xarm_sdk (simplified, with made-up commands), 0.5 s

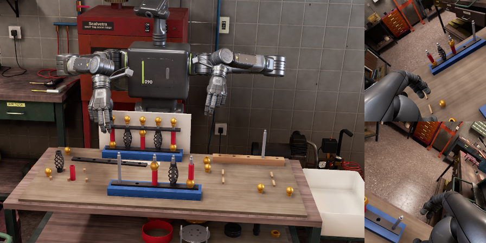R 645 -105 1136, 0 14 -99, 100 0 0, 45, tips 15 17 124, 24 77 126, 7 77 125, -10 40 66, -21 40 59. L 404 250 1133, 0 -14 -99, -100 0 0, 41, tips 15 -19 125, 24 -75 126, 6 -75 125, -10 -40 66, -21 -40 59. Base. Camera 2193 250 1755, -93 -6 -35, -7 100 3
right.set_servo_cartesian([644.8, -105.4, 1136.0, 180.0, -8.1, 89.8])
right.set_gripper_position(400)
right.move_thumb(14.9, 16.6, 124.3)
right.move_index(24.2, 76.8, 125.5)
right.move_middle(6.5, 76.7, 125.1)
right.move_ring(-10.2, 40.1, 65.9)
right.move_little(-21.3, 39.5, 59.0)
left.set_servo_cartesian([404.2, 250.0, 1133.3, 179.9, -8.1, -89.8])
left.set_gripper_position(361)
left.move_thumb(14.9, -19.0, 124.6)
left.move_index(24.3, -74.5, 126.0)
left.move_middle(6.4, -74.9, 125.5)
left.move_ring(-10.1, -40.5, 66.3)
left.move_little(-21.2, -39.6, 59.1)
base.move(0.0, 0.0, 0.0)

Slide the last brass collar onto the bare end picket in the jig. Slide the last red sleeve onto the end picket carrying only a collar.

right.set_servo_cartesian([635.3, -144.9, 1120.2, 179.4, -6.7, 89.9])
right.set_gripper_position(424)
right.move_thumb(14.9, 15.3, 124.3)
right.move_index(24.2, 78.8, 125.5)
right.move_middle(6.5, 78.7, 125.1)
right.move_ring(-10.3, 40.4, 65.4)
right.move_little(-21.6, 39.5, 58.3)
left.set_servo_cartesian([404.2, 250.4, 1091.1, 180.6, -11.9, -89.9])
left.set_gripper_position(526)
left.move_thumb(14.9, -9.8, 124.6)
left.move_index(23.3, -83.5, 126.0)
left.move_middle(6.4, -84.2, 125.5)
left.move_ring(-10.2, -40.4, 66.0)
left.move_little(-20.9, -39.6, 59.1)
base.move(0.0, 0.2, 0.0)
